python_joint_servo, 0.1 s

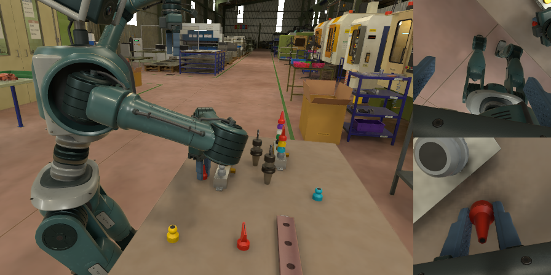R joints 72 25 -91 109 -108 87 140, 372 -47 14, -1 -1 -100, -83 -56 1, 27. L joints 157 39 -115 107 -37 98 -120, 314 160 416, 0 0 -100, 0 -100 0, 110. Torso joints 421. Base. Camera 108 -860 457, 30 89 -34, 95 -31 2
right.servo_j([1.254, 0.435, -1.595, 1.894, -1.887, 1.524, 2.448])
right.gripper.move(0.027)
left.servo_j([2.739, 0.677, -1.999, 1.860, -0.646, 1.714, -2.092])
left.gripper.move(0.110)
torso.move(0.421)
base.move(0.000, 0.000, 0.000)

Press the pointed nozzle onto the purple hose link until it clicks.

right.servo_j([1.268, 0.436, -1.583, 1.905, -1.869, 1.539, 2.452])
right.gripper.move(0.000)
